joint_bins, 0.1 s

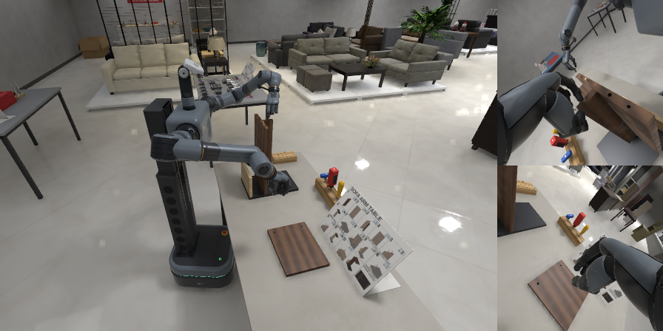R joints 9 116 -16 123 119 -35 -16, 499 -341 1065, 1 -1 -100, 80 60 0, 10, tips 17 33 123, 25 60 125, 6 60 125, -14 61 121. L joints 49 70 -13 115 123 -87 -31, 471 158 1215, -1 -13 -99, 0 99 -13, 9, tips 17 -30 108, 26 -66 114, 6 -44 75, -13 -41 66. Torso joints 700. Base. Camera 432 -1232 1799, -5 83 -56, 100 6 -1

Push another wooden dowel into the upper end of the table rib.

129 130 128 129 130 128 128 27 128 128 128 128 128 128 128 128 128 128 128 128 135 132 128 124 134 125 131 25 128 128 128 128 129 127 128 128 128 128 128 128 127 128 128 128
